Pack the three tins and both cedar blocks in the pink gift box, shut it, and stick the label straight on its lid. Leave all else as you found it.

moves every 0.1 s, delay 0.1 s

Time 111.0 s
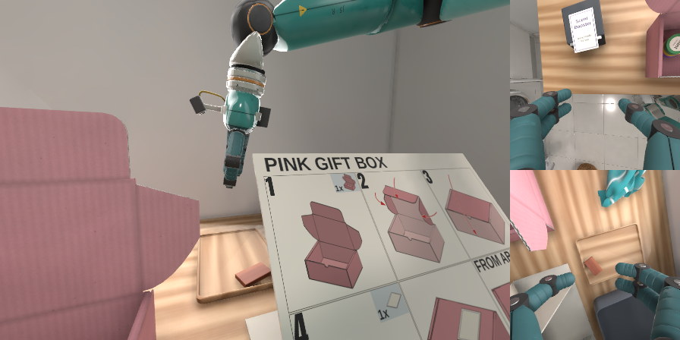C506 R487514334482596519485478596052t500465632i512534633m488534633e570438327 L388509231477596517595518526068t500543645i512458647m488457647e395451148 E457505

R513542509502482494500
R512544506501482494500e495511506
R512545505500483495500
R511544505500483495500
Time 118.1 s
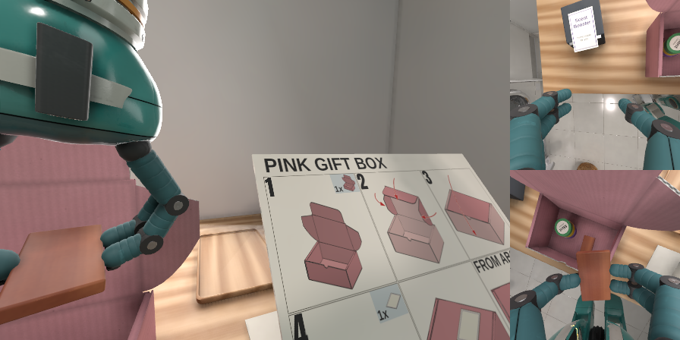C506 R462521277478597508576512563036t500473629i512526630m488526630e520425314 L388509231477596516595518525068t500543645i512458647m488457647e395451148 E457505

R467528495497516499500
R474522498497512500500
R483515500498508500500
R491507500499504500500e491503495
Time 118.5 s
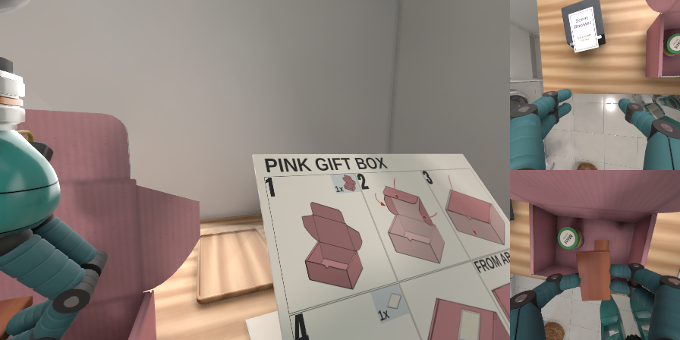C506 R449532275481598507588514545036t500473629i512526630m488526630e507433310 L388509231477596516595518526068t500543645i512458647m488457647e395451148 E457505

Re497498496
hold
hold
R501508502501500499500
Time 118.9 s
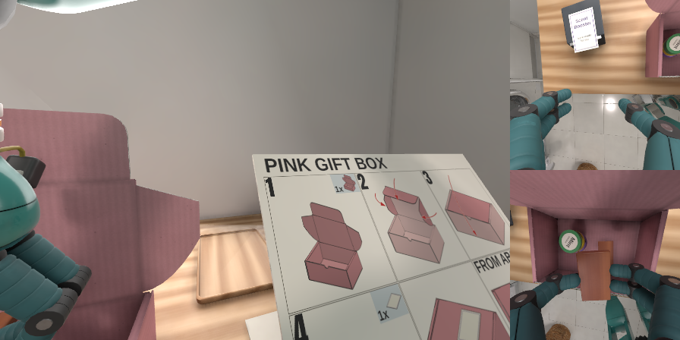C506 R448533275481598507589514543036t500473629i512526630m488526630e506433309 L388509231477596516595518526068t500543645i512458647m488457647e395451148 E457505

R501518502501500497500
R500525502500500494500
R500529503501501493500
R501531504501501494500
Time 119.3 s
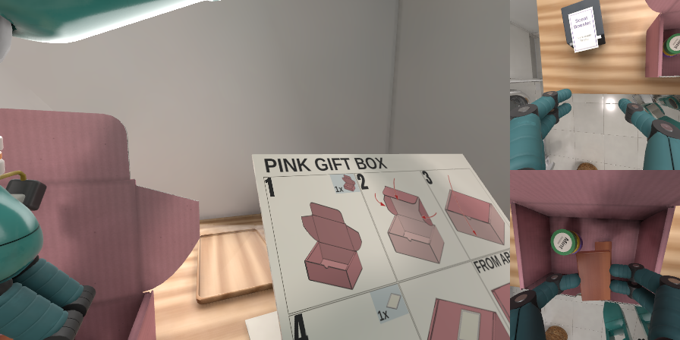C506 R448542276488599508590508542036t500473629i512526630m488526630e500440309 L388510231477596516595518526068t500543645i512458647m488457647e395451148 E457505

R501530504501500495500
R501527504500500496500
R501524503500500497500
R500520503
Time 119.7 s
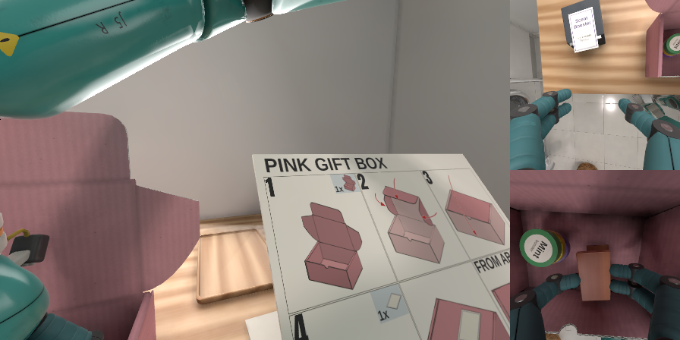C506 R448554278495599509591501542036t500473629i512526630m488526630e495449309 L388509231477596516595518525068t500543645i512458647m488457647e395451148 E457505

R500517502
R500512501
R501508500
R500504500
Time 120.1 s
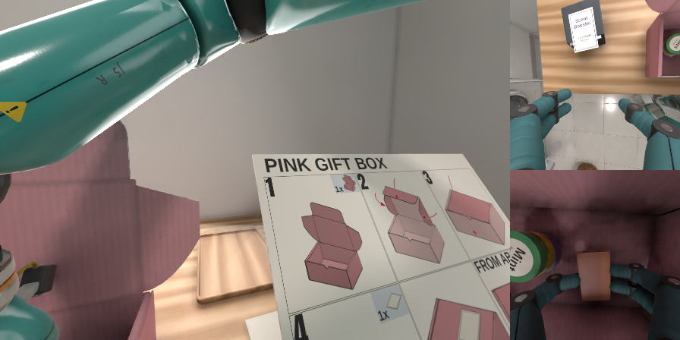C506 R448561278496599509591500542036t500473629i512526630m488526630e494453309 L388509231477596516595518525068t500543645i512458647m488457647e395451148 E457505

hold
R500500500
hold
Rt500504498i500497499
Rt500501500i500499500m500499500
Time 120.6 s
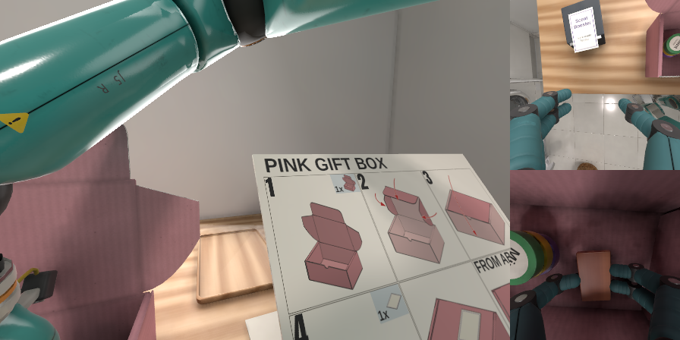C506 R448562278496599509591500542036t500473629i512526630m488526630e494453309 L388509231477596516595518526068t500543645i512458647m488457647e395451148 E457505

Rt500499500i500501500m500501500
Rt500498500i500502500m500502500
Rt500497500i500503500m500503500
Rt500496500i500504500m500504500
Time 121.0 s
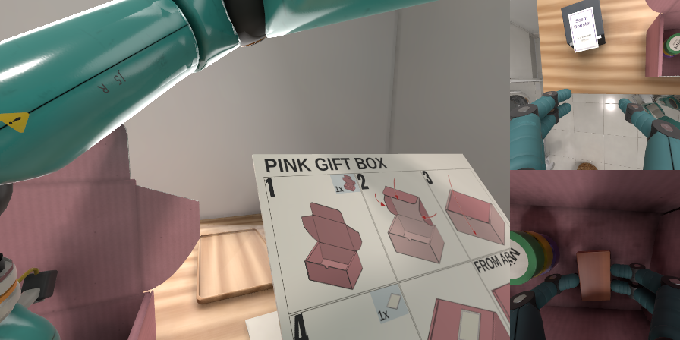C506 R448562278496599509591500542040t500471629i512528630m488528630e494453309 L388509231477596516595518526068t500543645i512458647m488457647e395451148 E457505

Rt500494503i500506503m500506503
hold
hold
hold
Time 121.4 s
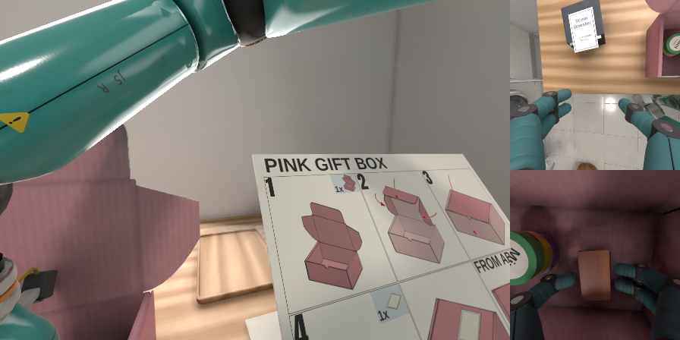C506 R448562278496599509591500542052t500465632i512534633m488534633e494453309 L388509231477596516595518525068t500543645i512458647m488457647e395451148 E457505

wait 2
R500490500e501491498
R500479500
R499468498500500502500
R499461496499500505500
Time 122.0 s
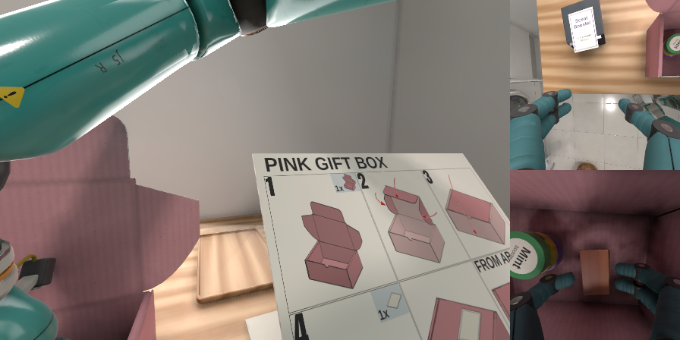C506 R448555278495599509591500542052t500465632i512534633m488534633e496447309 L388509231477596516595518526068t500543645i512458647m488457647e395451148 E457505

R499457494499500507500
R498458493499499508500
R498467494499499507500
R499478496499500505500e511483498
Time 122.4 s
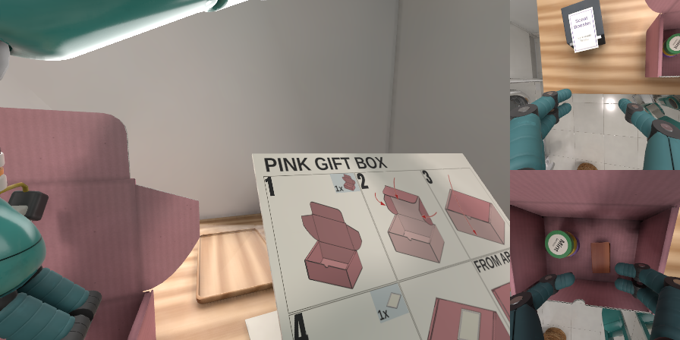C506 R447537276484598508590511543052t500465632i512534633m488534633e505435310 L388509231477596516595518525068t500543645i512458647m488457647e395451148 E457505

R499490498e504491497
Re501498499
hold
R500500500
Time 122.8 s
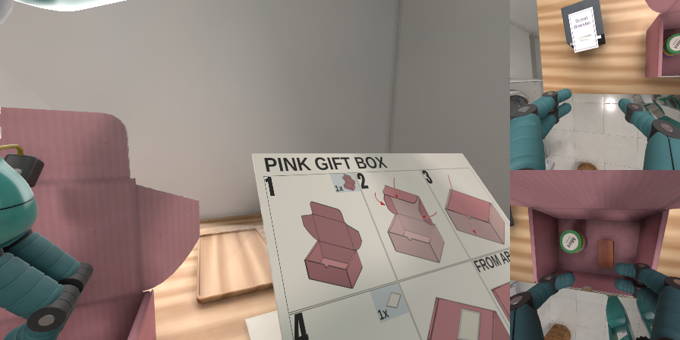C506 R447533275481598507589514542052t500465632i512534633m488534633e506433309 L388509231477596516595518526068t500543645i512458647m488457647e395451148 E457505

hold
Rt500495505i500505505m500505505
Rt500484512i500518512m500518512
Rt500471513i500526513m500526513
Rt500471508i500528508m500528508
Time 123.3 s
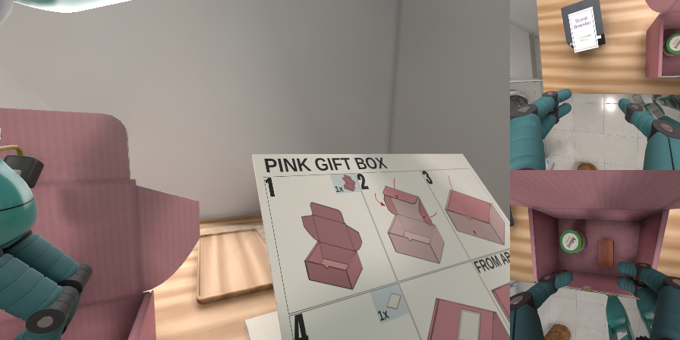C506 R447533275481598507589514542075t500454642i512546643m488546642e506433309 L388509231477596516595518525068t500543645i512458647m488457647e395451148 E457505

Rt500478502
Rt500488499i500513500m500513500
Ri500507499
hold
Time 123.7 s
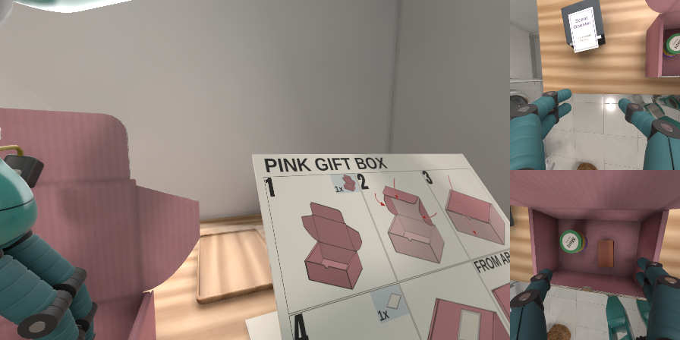C506 R447533275481598507589514542126t500426646i512572647m488572647e506433309 L388509231477596516595518525068t500543645i512458647m488457647e395451148 E457505

R501499500t500504500i500496500m500496500 L499500501500501500500t500496500i500504500m500504500
R505491502501497500500t500512500i500488500m500488500 L497499507500503501500t500488500i500512500m500512500
R510481505502494501500i500489500 L495498514499507501500t500488500i500512500m500512500
R516469509503490501500t500509499i500490499m500491499 L493497522498511502500t500488500i500512500m500512500
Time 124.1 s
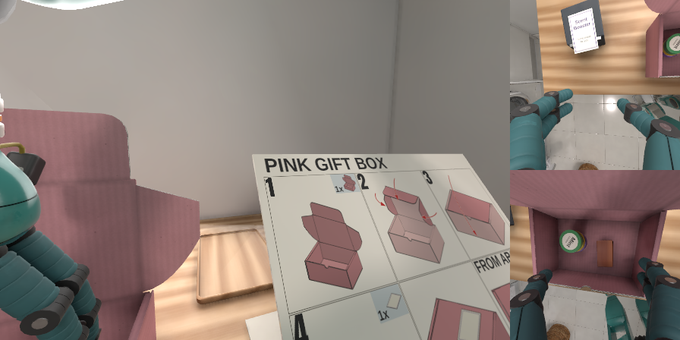C506 R449530275481598508588514545114t500433646i512565647m488565648e510430310 L388509234477596517596519522054t500536646i512465647m488464647e394452151 E457505

R521461511503487500500t500507499i500490499m500490499 L490497529498515503500t500499500i500501500m500501500
R524456513504485500500t500506500i500489500m500490500 L488497532498517504500t500490498i500508499m500507499
R524454513504485500500t500506500i500488500m500489500 L487498534498518504500t500496500i500504500m500504500
R524454513504485500500t500507500i500488500m500488500e547485506 L486498534498517504500t500495500i500505500m500505500
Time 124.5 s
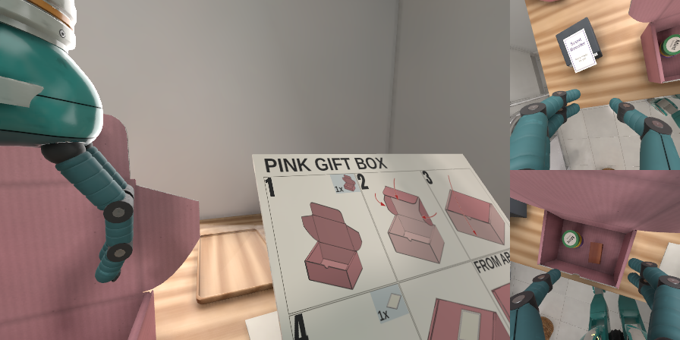C506 R458513281478597509577512563093t500442646i512552647m488553647e528422315 L383508246477595519597524499036t500526645i512474646m488472646e390453163 E457505

R523455514504484500500t500507500i500488500m500489500e545490504 L485498533498517505500t500498500i500503500m500502500
R519457517505483499500t500508500i500488500m500488500e541494504 L485498533498518505500t500485495i500512497m500511497
R515463519505482498500t500508500i500488500m500488500e532501505 L486500532499517504500t500500501i500501500m500502500
R507467522506482499500t500509500i500488500m500488500e525502504 L485496529502517501500
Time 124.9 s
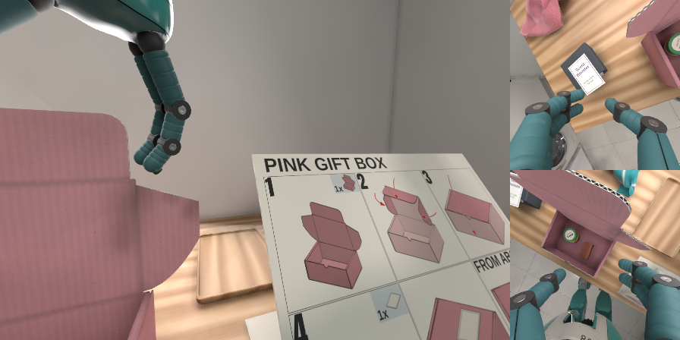C506 R467493288476597510559506580070t500451646i512538647m488539647e547419317 L376507261477595522592529472019t500517643i512482645m488480645e389455175 E457505

R501477524506482498500t500509500i500488500m500488500e513503503 L486500523504516497500t500507502
R496482525506482498500t500509500i500495500m500489500 L489500515507514494500
R492486526506483498500t500512500i500495500m500494500 L492500508509511491500
R491489526507483497500t500512500i500496500m500496500 L492502504510510488500
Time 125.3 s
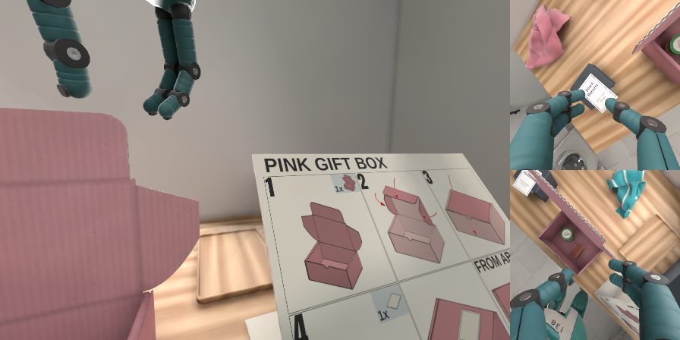C506 R467483298475596512535498594047t500462646i512527647m488526647e551422319 L371506270488593534585527454029t500524645i512478646m488477646e388459177 E457505

R491489526507482498500t500512500 L493501504510510488500
R491488526507482498500t500507498i500492498m500492498 L493501504510510488500
R492488526507483498500t500503500i500499500m500499500 L493500504510509488500
R490491526506482498500t500501500m500501500 L493500504510509489500
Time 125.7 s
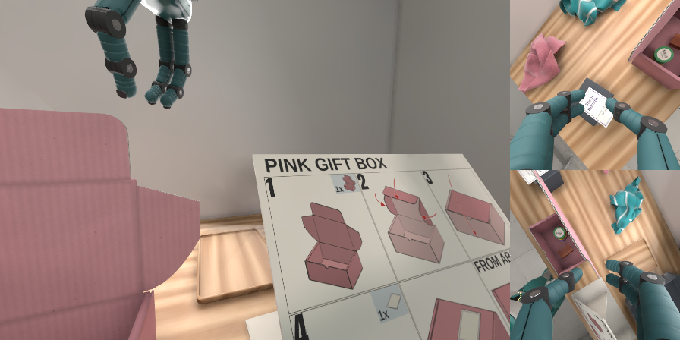C506 R463478310476596515509487599028t500475645i512520646m488520646e550424321 L368506272511587548581520445029t500524645i512478647m488477646e387465175 E457505

R488494527506482498500i500503501e494503502 L494501504509508490500
R484501526505482499500t500501500 L496501503507506492500
R481507525503482500500 L498500502505504495500
R477516524502482501500 L499501501502502498500
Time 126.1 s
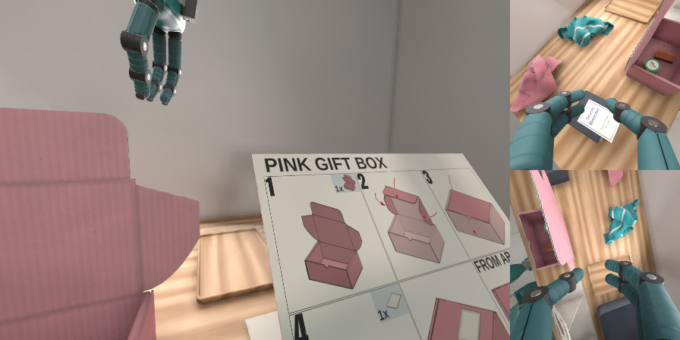C506 R457476321474595515481480596030t500476645i512523647m488523646e546427323 L366505274527578556578517439029t500524645i512478647m488477646e387470177 E457505

R474523524501481502500
R471529523500481502500
R470531522499482502500 L500500500
R470531521499482502500e474523506
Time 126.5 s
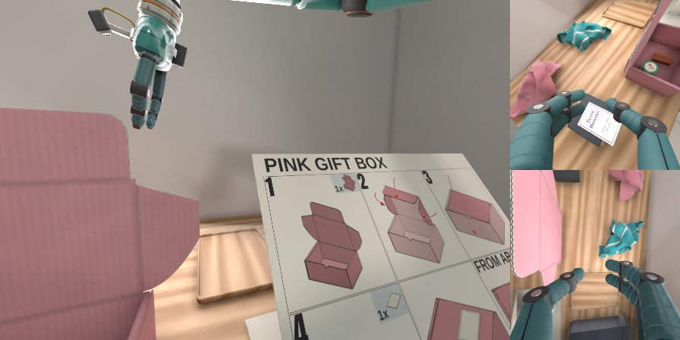C506 R445487331470595507455479587030t500476645i512523647m488523646e536437327 L366506274529577557577517438029t500524645i512478647m488477646e387470177 E457505

R472528519499484502500
R479521514500488501500
R487514510500492501500
R494507505500496501500
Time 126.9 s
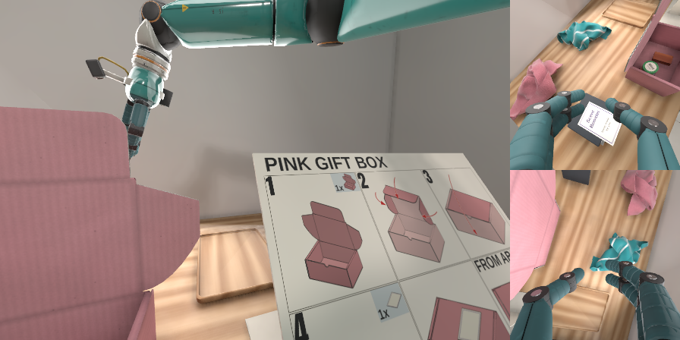C506 R434497338468595498438480576030t500476645i512523647m488523646e527445328 L366505274529577557577517438029t500524645i512478647m488477646e387470177 E457505

hold
hold
hold
hold
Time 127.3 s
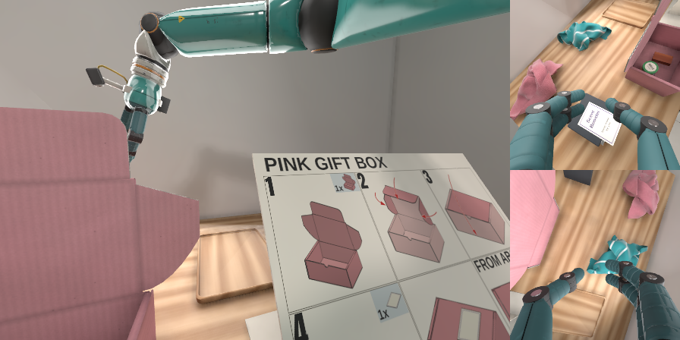C506 R433499339467594498436480574030t500476645i512523647m488523646e526446328 L366505274529577557577517438029t500524645i512478647m488477646e387470177 E457505

B498503496
B493508488
B489515479
B485521472
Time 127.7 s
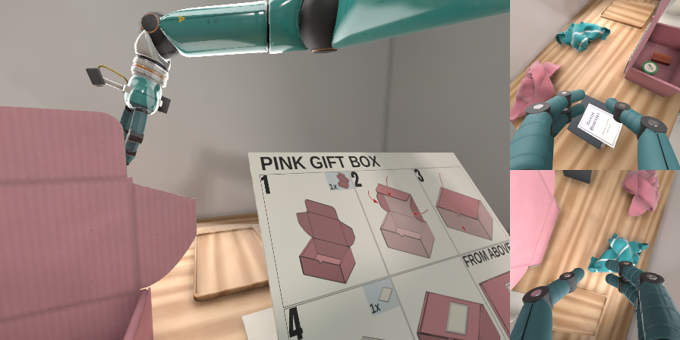C506 R433499339467594497436480575030t500476645i512523647m488523646e526446328 L366505274529577557577517438029t500524645i512478647m488477646e386470177 E457505

B481526466
B478530460
B476533455
B476534453
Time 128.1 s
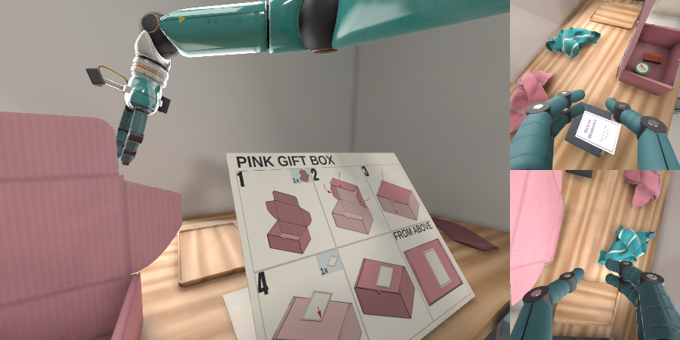C506 R433499339467594498436480575030t500476645i512523647m488523646e526446328 L366505274529577557577517438029t500524645i512478647m488477646e387470177 E457505

B475535451
B475535452
B475535453
B477532456
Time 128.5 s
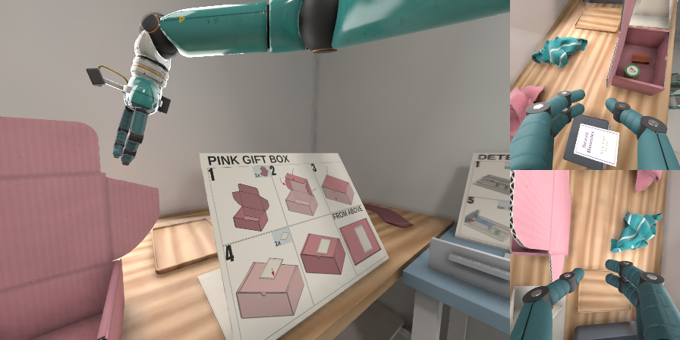C506 R433499339467594498436480575030t500476645i512523647m488523646e526446328 L366505274529577557577517438029t500524645i512478647m488477646e386470177 E457505

B480528461
B483524467
B486519474
B490513482
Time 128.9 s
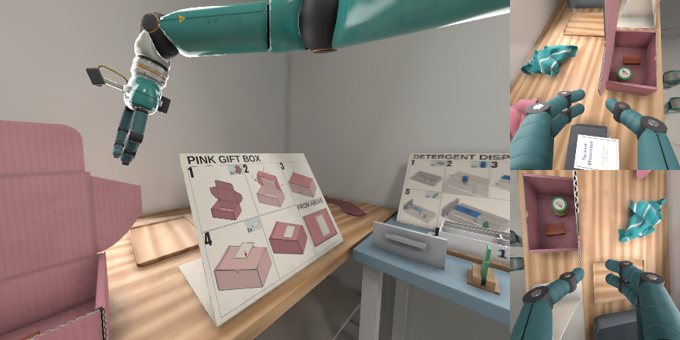C506 R433499339467594498436480574030t500476645i512523647m488523646e526446329 L366505274529577557577517438029t500524645i512478647m488477646e387470178 E457505

B495507490
hold
hold
hold
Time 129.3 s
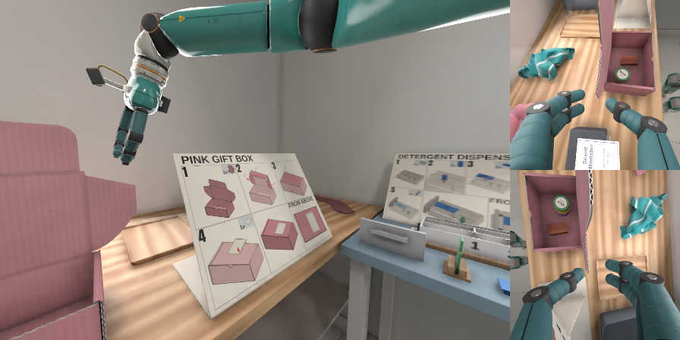C506 R433499339467594498436480575030t500476645i512523647m488523646e526446328 L366505274529577557577517438029t500524645i512478647m488477646e387470177 E457505

hold
hold
E507501
E529506
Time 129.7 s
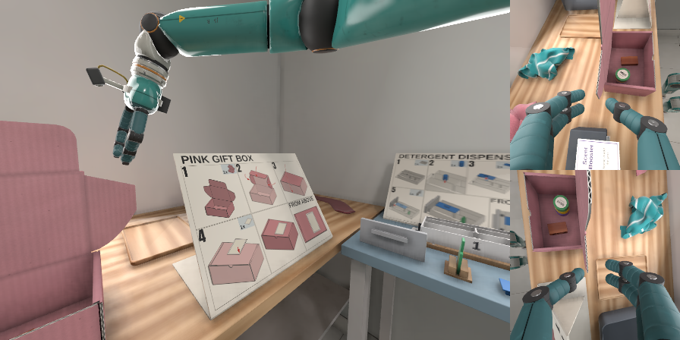C506 R434498339467594498437480575030t500476645i512523647m488523646e527446328 L366505275529577557577517438029t500524645i512478647m488477646e386470178 E457505

E561514
E593521
R500500500 E614526
E619526
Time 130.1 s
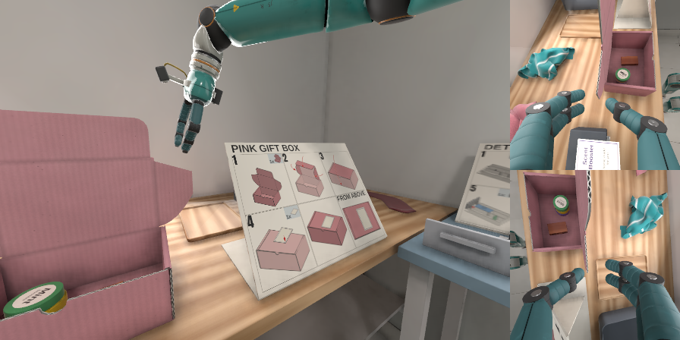C511 R474497354468594509465480592030t500476645i512523647m488523646e559444313 L389504316546577544552517416029t500524645i512478647m488477646e376469218 E477510

E606523
E578517
hold
hold
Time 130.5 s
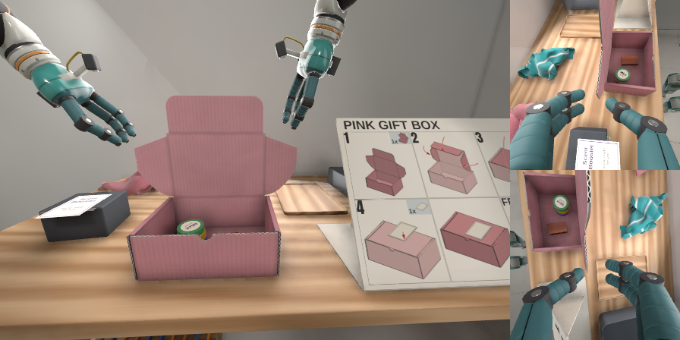C516 R523495354474594520502480598030t500476645i512523647m488523646e586442284 L430502351559577523516517403029t500524645i512478647m488477646e381467265 E499515

hold
hold
hold
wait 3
Le501511501
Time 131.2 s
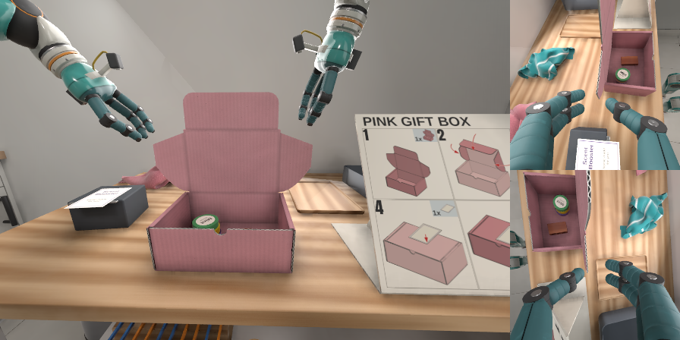C516 R526495353474594521504480598030t500476645i512523647m488523646e587442282 L433502352560577522514517402029t500524645i512478647m488477646e382467267 E500515

Le502519503
Le502519503
Le503519503
Le504519503
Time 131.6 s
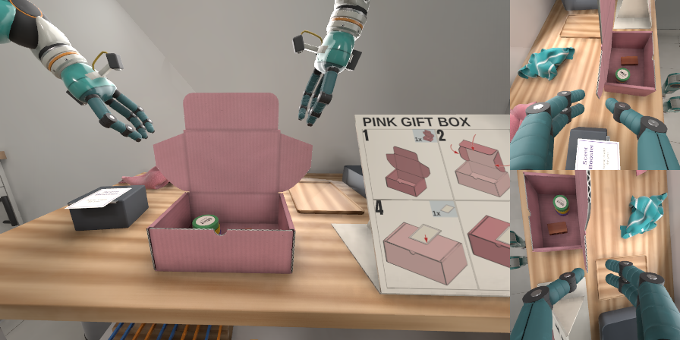C516 R526495354474594521504480598030t500476645i512523647m488523646e587442282 L433502352560577522514517402029t500524645i512478647m488477646e383475268 E500515

Le506518504
Le507519504
L501500501e508519505
Le509519505
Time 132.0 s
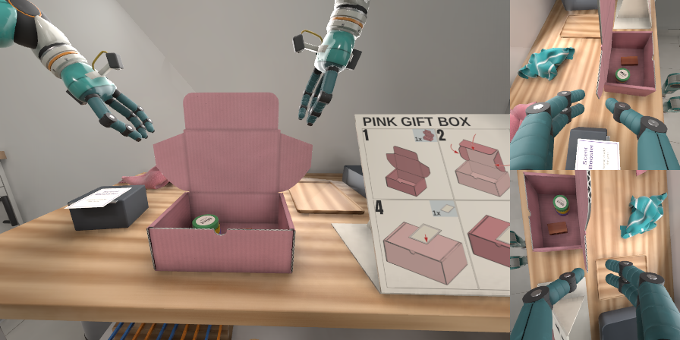C516 R526495354474594521504480598030t500476645i512523647m488523646e587442282 L433502352560577522514517402029t500524645i512478647m488477646e386483270 E500515

Le511518505
Le510514504
hold
L500501500
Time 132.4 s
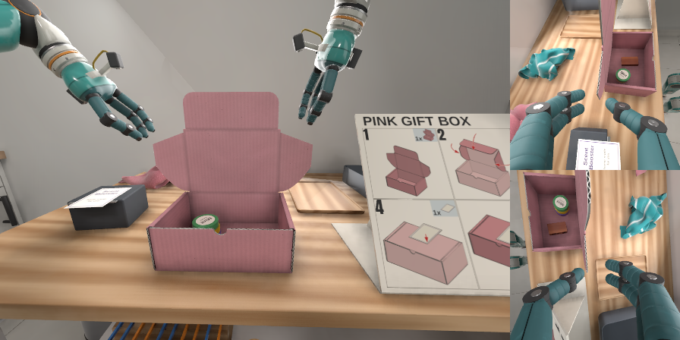C516 R526495354474594521504480598030t500476645i512523647m488523646e587442282 L433502352560577522514517402029t500524645i512478647m488477646e389489272 E500515

L499499500500499500500
hold
L500500500
R501504499 L502503501
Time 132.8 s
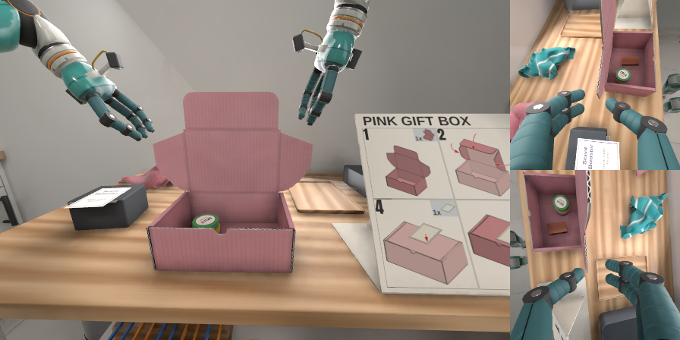C516 R526495353474594521504480598030t500476645i512523647m488523646e587442282 L433502352560577522515517402029t500524645i512478647m488477646e389489272 E500515

R503512498 L504510501
R504520497 L508517501
R502524496500499500500 L512522502
R500525497 L514523502
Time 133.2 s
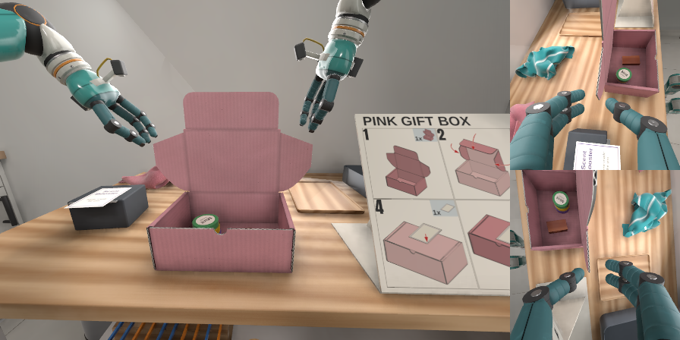C516 R527501352474594521504480598030t500476645i512523647m488523646e590445282 L436507353560577522515517402029t500524645i512478647m488477646e390492272 E500515

R498523499 L514521500
R496520499 L514519500500500499500
R495518499 L514518500
R495517500 L514518499
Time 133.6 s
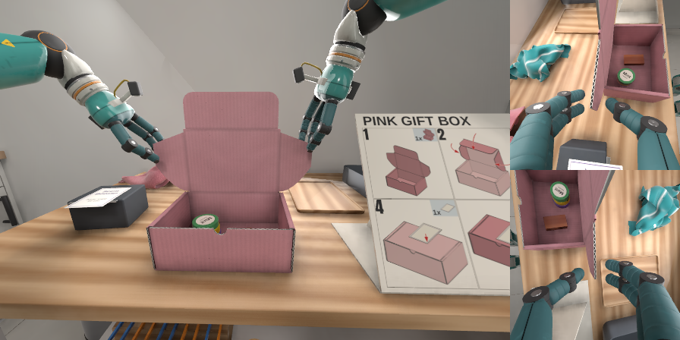C516 R526511352474594520504480598030t500476645i512523647m488523646e590449283 L442516353560577522515516402029t500524645i512478647m488477646e392497271 E500515

R496515500 L512514500
R497510500 L508510500
L504505500
hold
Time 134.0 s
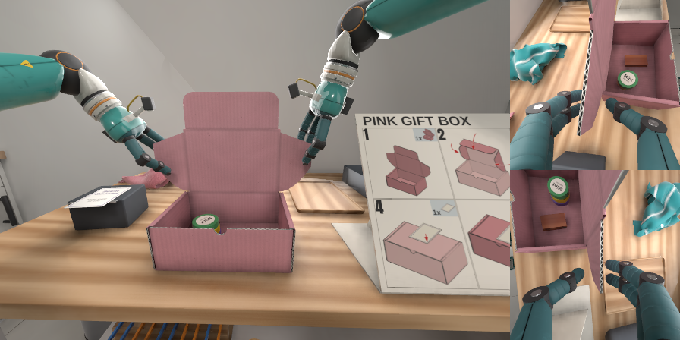C516 R524516352474594520504480598030t500476645i512523647m488523646e589451284 L446522353560577522515516402029t500524645i512478647m488477646e393500271 E500515

hold
Rt500503500i500496500m500497500 Lt500497500i500503500m500503500
Rt500505500i500495500m500495500 Lt500496500i500505500m500505500
Ri500495500 Lt500496500
Rt500505500i500495500m500495500 Lt500496500i500505500m500505500
